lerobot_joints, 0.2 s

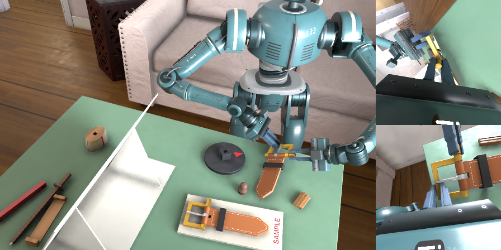R joints 35 53 -64 126 -128 35 1, 386 -45 30, 35 75 -56, 90 -43 0, 12. L joints 69 26 -82 69 -45 71 142, 469 -2 62, -38 -79 -48, 72 7 -69, 14. Torso joints 431. Base. Camera 1333 -334 979, -74 -4 -67, -5 100 0
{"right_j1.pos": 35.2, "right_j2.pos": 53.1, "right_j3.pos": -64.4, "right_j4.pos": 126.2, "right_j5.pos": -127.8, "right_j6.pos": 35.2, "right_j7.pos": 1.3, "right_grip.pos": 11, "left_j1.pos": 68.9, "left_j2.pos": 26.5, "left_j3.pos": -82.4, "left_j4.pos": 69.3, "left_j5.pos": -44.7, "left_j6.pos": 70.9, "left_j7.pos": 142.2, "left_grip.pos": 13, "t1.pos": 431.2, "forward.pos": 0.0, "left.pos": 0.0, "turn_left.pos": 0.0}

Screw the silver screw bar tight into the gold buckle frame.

{"right_j1.pos": 35.2, "right_j2.pos": 53.2, "right_j3.pos": -64.4, "right_j4.pos": 126.2, "right_j5.pos": -127.7, "right_j6.pos": 35.0, "right_j7.pos": 1.2, "right_grip.pos": 0, "left_j1.pos": 66.2, "left_j2.pos": 26.4, "left_j3.pos": -77.8, "left_j4.pos": 69.8, "left_j5.pos": -48.4, "left_j6.pos": 72.1, "left_j7.pos": 117.2, "left_grip.pos": 0, "t1.pos": 431.3, "forward.pos": 0.0, "left.pos": -0.1, "turn_left.pos": 0.0}
